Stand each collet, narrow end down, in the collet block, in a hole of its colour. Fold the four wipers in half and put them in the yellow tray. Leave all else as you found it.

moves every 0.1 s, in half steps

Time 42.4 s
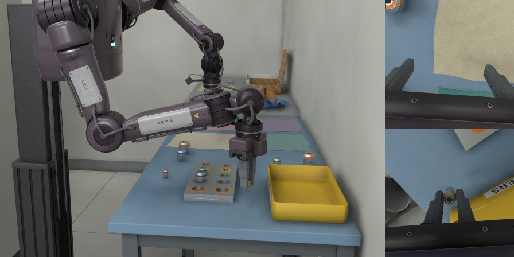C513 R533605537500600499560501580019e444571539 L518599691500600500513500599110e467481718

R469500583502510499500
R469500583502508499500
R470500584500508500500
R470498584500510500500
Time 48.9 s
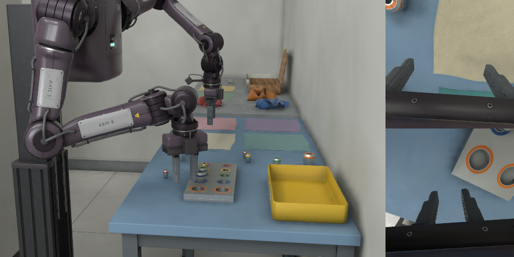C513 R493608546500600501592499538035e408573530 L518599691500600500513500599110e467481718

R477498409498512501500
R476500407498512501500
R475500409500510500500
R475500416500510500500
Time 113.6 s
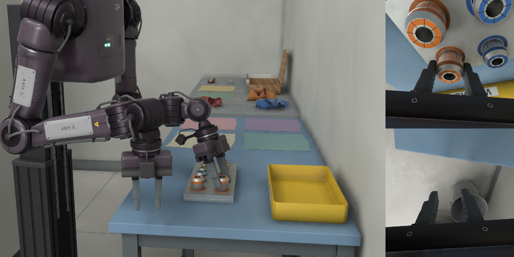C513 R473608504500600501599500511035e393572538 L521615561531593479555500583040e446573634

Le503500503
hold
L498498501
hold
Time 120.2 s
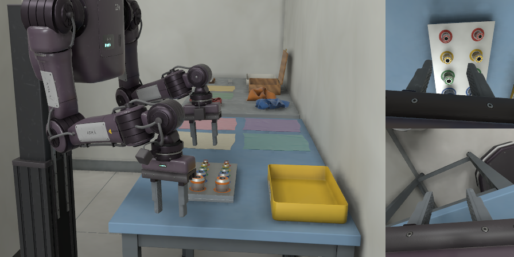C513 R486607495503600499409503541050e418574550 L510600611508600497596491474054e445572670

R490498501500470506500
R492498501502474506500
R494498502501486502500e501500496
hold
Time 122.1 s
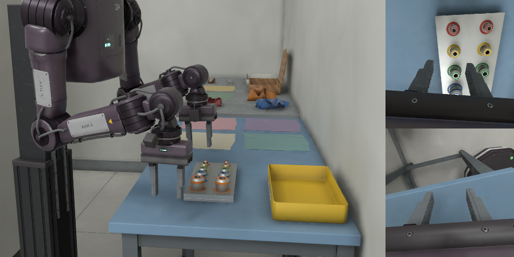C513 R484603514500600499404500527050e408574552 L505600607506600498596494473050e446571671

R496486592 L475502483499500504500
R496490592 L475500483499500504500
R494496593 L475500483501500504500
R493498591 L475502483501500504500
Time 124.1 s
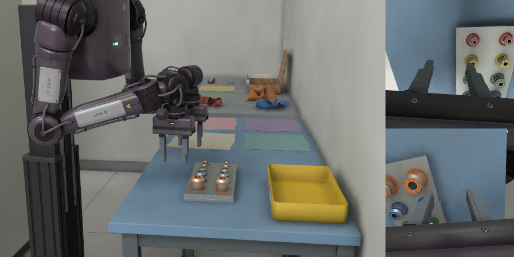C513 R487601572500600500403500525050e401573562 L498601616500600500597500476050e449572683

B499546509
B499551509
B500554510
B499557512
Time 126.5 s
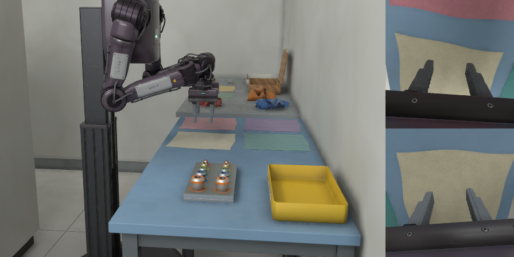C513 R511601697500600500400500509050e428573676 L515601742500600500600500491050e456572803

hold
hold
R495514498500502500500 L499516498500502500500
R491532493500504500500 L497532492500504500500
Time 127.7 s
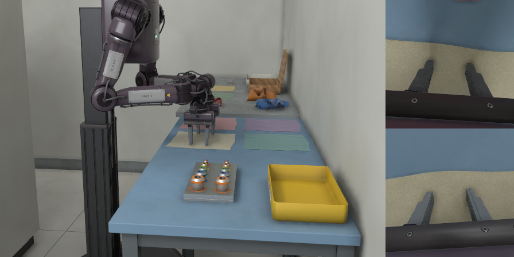C513 R506623693500600500402500518050e421571667 L515623737500600500598500482050e449573796

R498508501 L498508501
R500504500 L498506501
R500506500 L498506501
R500508500 L498508501
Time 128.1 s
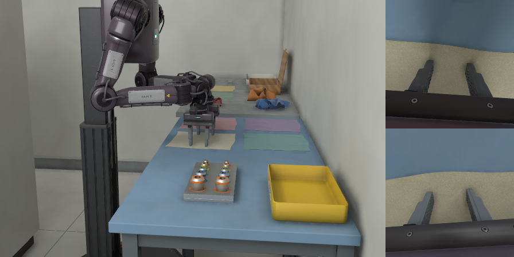C513 R506623693500600500402500518050e421571666 L515623737500600500598500482050e449573795

hold
hold
R500508500500500500494 L498506501500500500494
R500506500500500500490 L498506501500500500490
hold
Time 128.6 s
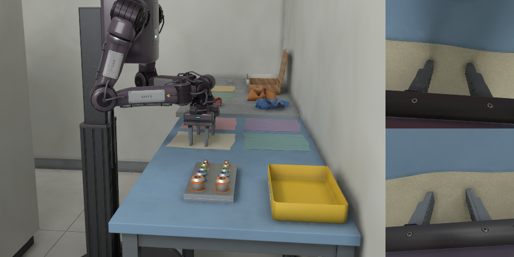C513 R507623693500600500402500518042e421571667 L515623737500600500598500482050e449574795

hold
R498506501500500500497
L498506501500500500497
hold
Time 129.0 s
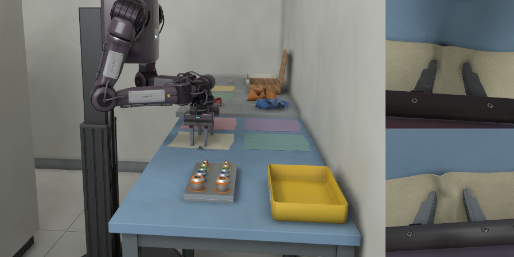C513 R507623693500600500402500518040e421571666 L515623737500600500598500482040e449574795

R498506501500500500492 L498506501500500500492
hold
R498506501500500500493 L498506501500500500493
hold
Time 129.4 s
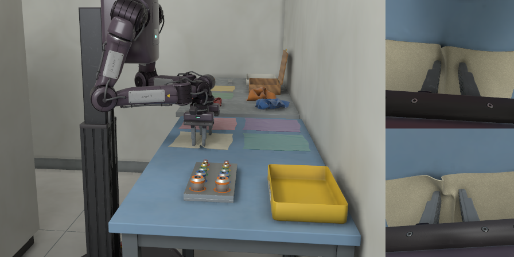C513 R507623693500600500402500518027e421571666 L515623737500600500598500482027e448574795

R498506501500500500492 L498506501500500500493
hold
R497506499500500500493 L498506501500500500493
hold
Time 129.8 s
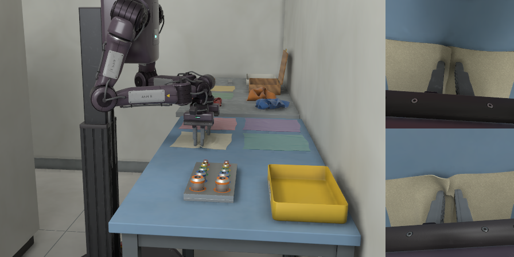C513 R506623693500600500402500518015e421571666 L515623737500600500598500482016e448574795

R497506499500500500492 L499506503500500500492
R497506499500500500492 L499506503500500500492
R499506498500500500495 L503506501
hold
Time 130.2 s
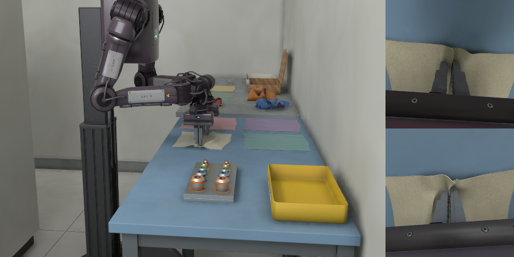C513 R507623693501600500402501518003e421571666 L514623737500600500598500481007e448573795

hold
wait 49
R501492497 L504492501
R504476499 L507476502
R511456501499500496500 L509458501501498496495
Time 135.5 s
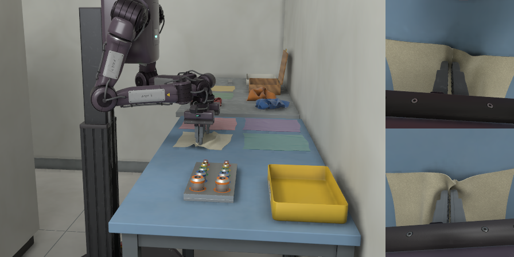C513 R507621693500600500402500518002e421571668 L515621737500600500598500482005e449574795

R511444501497498492500 L509446501499496492500
R509442501498496488500 L509442501498496488500e529494528
R511442502499496485500 L511444501497496486500e532492531
R517444500497496486500 L513446500499496485500
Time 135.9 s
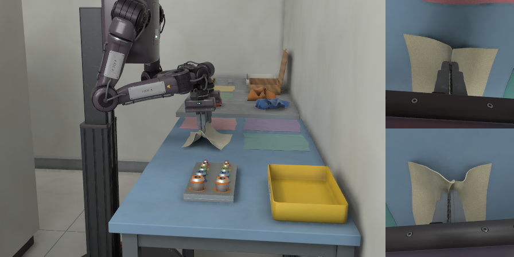C513 R510608693509600499402509516002e422571667 L518609737509600499598491485002e456572802

R525446500497496486500 L519448500499496485500
R534452501497496486500 L526450502497496486500
R539456501497496486500 L532454502497496484500
R545462501499496484500 L541460503499496484500
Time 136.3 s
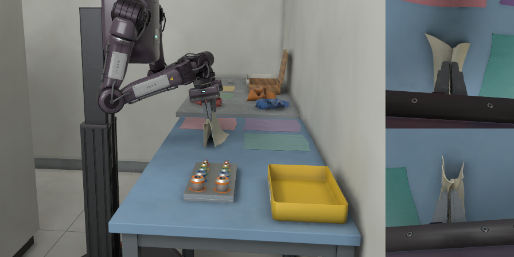C513 R518597693519598497403519513002e428573665 L524598737520598498597480488002e463570806

R551468501499496484500 L546464503499496484500
R553472501497496484500 L547470503499496484500
R554474503497496486500 L550474504497496486500
R554476503499496490500 L552474503499496490500
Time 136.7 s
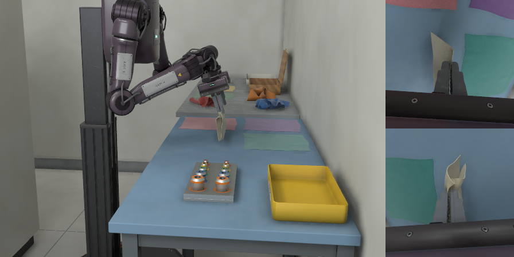C513 R530591693530595496405531509002e437574664 L535591738531595497595469491002e468570806

R553476501500498494500 L549474502499498492500
R551476501 L547474503
R549474502 L546474503
R547476501 L543476502
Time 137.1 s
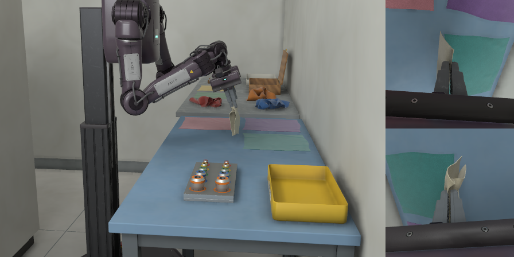C513 R542585694533594497406533508002e449575669 L546585739534594497594466492002e473570800

R540480501 L539478501
R532484502 L528482503
R522486501 L520486502
R511492501499500498500 L509492501
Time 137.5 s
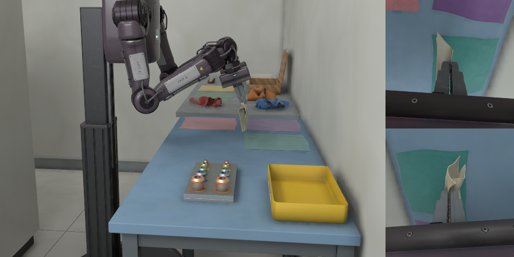C513 R550582694533594497406533508002e457574672 L554582739534594497594466492002e477570795

hold
hold
hold
hold
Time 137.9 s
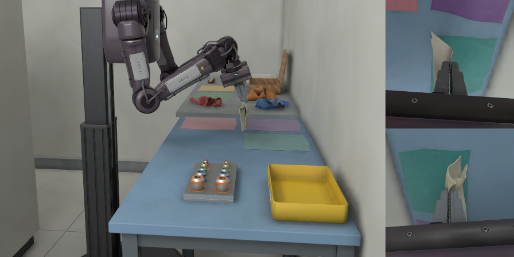C513 R550582694533594496406534508002e458574672 L554581739534594497594465492002e477570795

hold
R497500499
R497500497
hold
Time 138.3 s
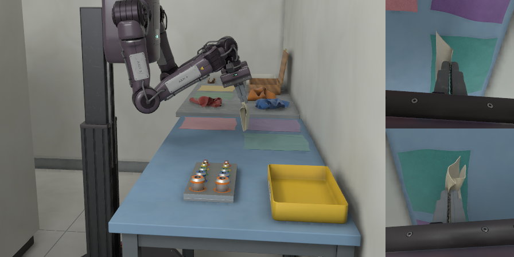C513 R550582694533594496406534508002e457574672 L554581739534594497594466492002e477570795

hold
hold
hold
hold
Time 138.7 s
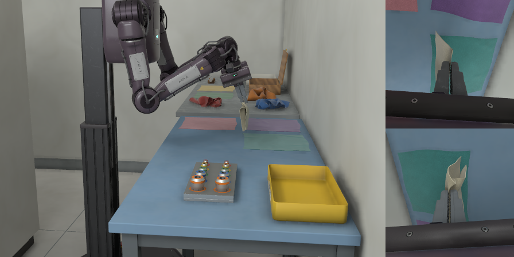C513 R550582694533594496406534508002e457574672 L554581739534594497594466492002e477570795

hold
hold
B500498500
B501494498
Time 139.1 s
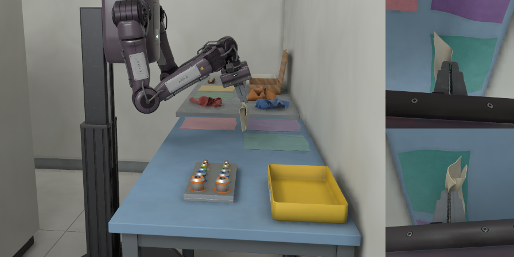C513 R550582694533594496406534508002e457574671 L554581739534594497594466492002e477570794

B503486497
B504478495
B505471493
B506464491
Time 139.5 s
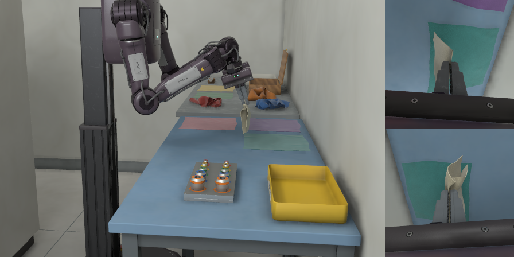C513 R551582683533594496406534510002e457574662 L555581729534594496593466491002e479570785

B507458491
B508452489
B509447488
B510443487
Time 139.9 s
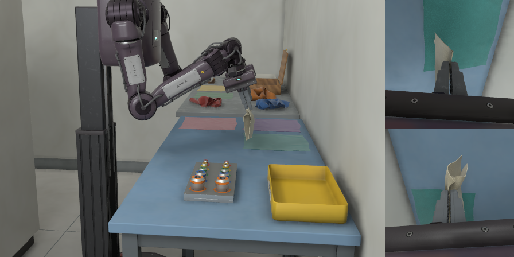C513 R550582658533594495407534513002e457574640 L557581703534594495593465488002e483570762

B511440486
B511438485
B511436485
B511435485
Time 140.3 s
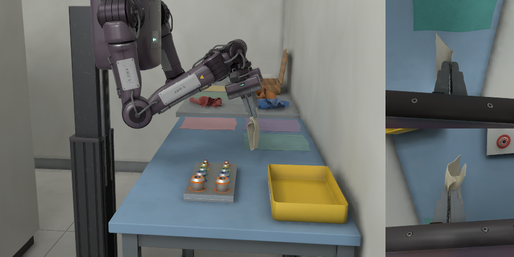C513 R550582624533594493407533517002e455574611 L558581669534594494592466483002e486570732

B510435485
B510436485
B510438486
B510441486
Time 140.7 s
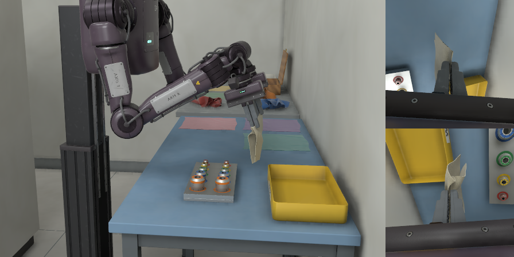C513 R546582590533594492408534521002e451574581 L556581634534594493592466479002e488570700

B510444487
B509449488
B508455490
B507461491
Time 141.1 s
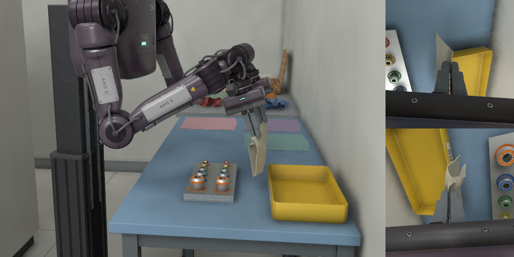C513 R543582562532594491409533525002e448574557 L555581606533594492591466476002e489570675

B506467492
B504474494
B503481496
B502489497
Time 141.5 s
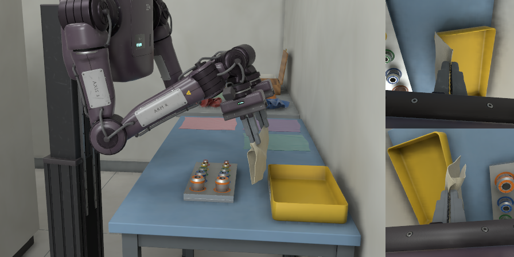C513 R541582547532594490410534526002e445574544 L553581591533594491590466474002e489570661

hold
L499500504
hold
hold
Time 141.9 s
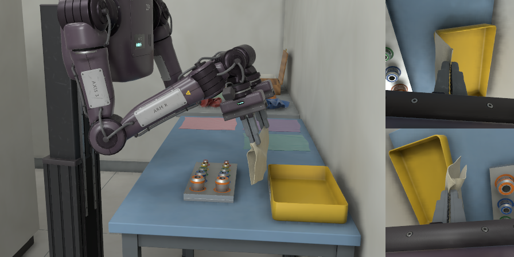C513 R541582547532594490410534526002e445574543 L553581591533594490590466474002e489570660

hold
hold
hold
hold
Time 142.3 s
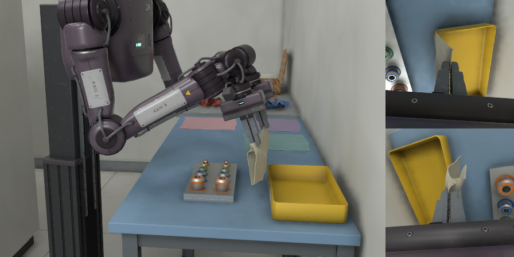C513 R541582547532594490410534527002e445574543 L553581590533594491590466474002e489570660

hold
hold
hold
R497508492500496500500 L492508494500496500500
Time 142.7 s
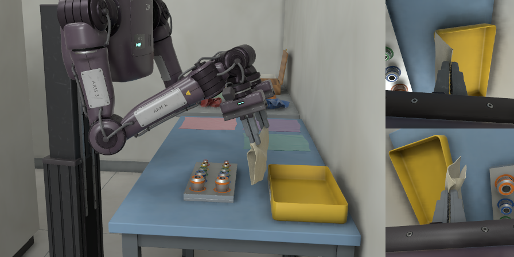C513 R541582547532594490410534527002e445574543 L553581591533594491590465474002e489570660

R499518484500492500500 L487518486500492500500
R500526477499490498500 L483524481500490500500
R500530470499488498500 L481528477500488500500
R502532470502486499500 L481532475500488500500
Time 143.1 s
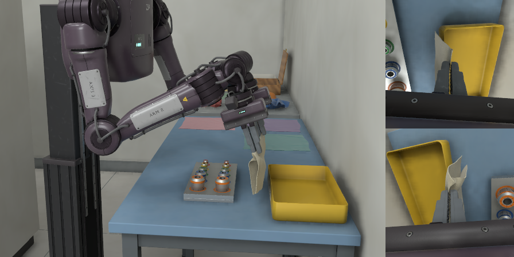C513 R541588542533594492408534519002e442574545 L550587586534594493592466481002e491569661

R506532475502488499500 L485534476500488500500
R516532478499490498500 L497534480500490500500
R524532483499492498500 L511534483500492500500
R530528490 L523532488
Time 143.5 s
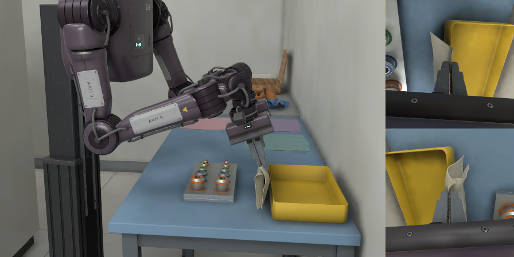C513 R545595537534594496407534512002e442574546 L550595582534594496593466488002e492569658

R535524492500498500500 L533528493
R536524494 L535524496
R535524496 L535524498
R535522498 L537524496
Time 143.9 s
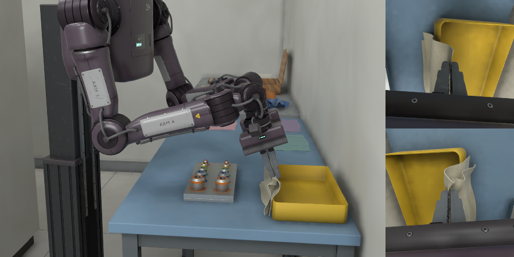C513 R553601535534594496407534511002e448573542 L558601580534594496593466488002e490570653

R537522496 L537522496
R539522495 L537520498
R539520495 L539520495
R537520496 L539520495
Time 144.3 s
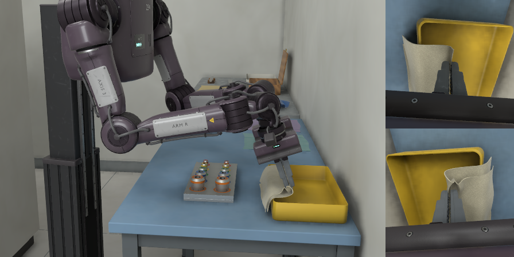C513 R562607534534594496407534511002e455571538 L567607579534594496593466488002e490570647

R537518496 L539520497
R539518497 L539518497
R539518497 L539518497
R539520495 L539518495
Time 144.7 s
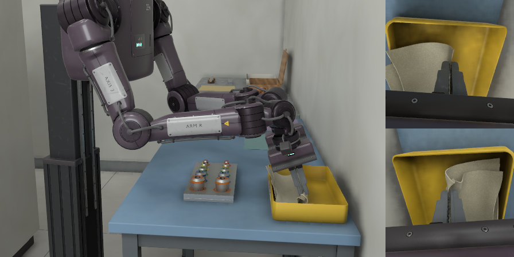C513 R571611533534594496407534511002e463568535 L577611578534594496593466488002e492569641

R539520495 L539520495
R539518495 L539520497
R537518496 L537520498
R533518497 L533518497
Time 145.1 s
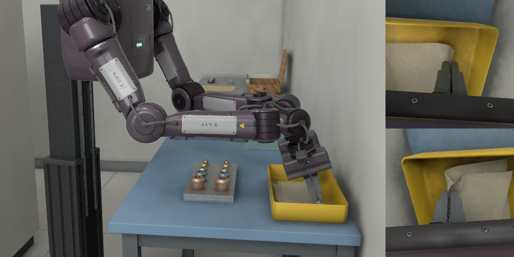C513 R580616532534594496407534511002e471563533 L586616577534594497593466488002e496566635

R529516498 L528516497
R523512498 L523512498
R517508500 L517508500
L509504501
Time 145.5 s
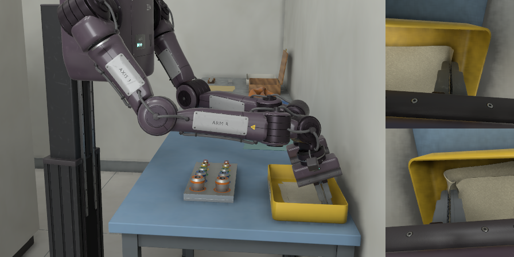C513 R586620531534594496407534511002e477559533 L591620576534594496593466488002e500563632

R500498500
L496498501
hold
hold
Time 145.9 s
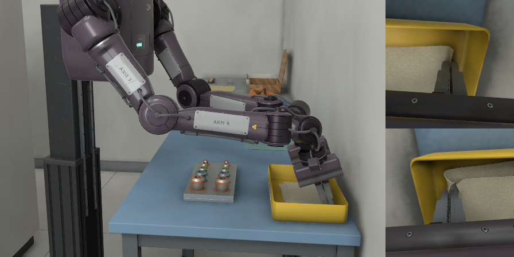C513 R587620531534594496407534511002e478558533 L592620576534594496593466488002e500563632

hold
R499498503
R499498504 L499498503
hold
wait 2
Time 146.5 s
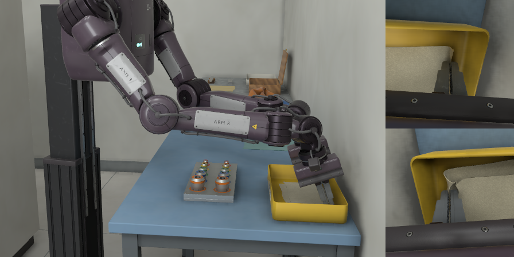C513 R587620532534594496407534511002e478558533 L592620577534594496593466488002e500563632

R496496501500500500518 L496498501500498500518
hold
L498498501
hold
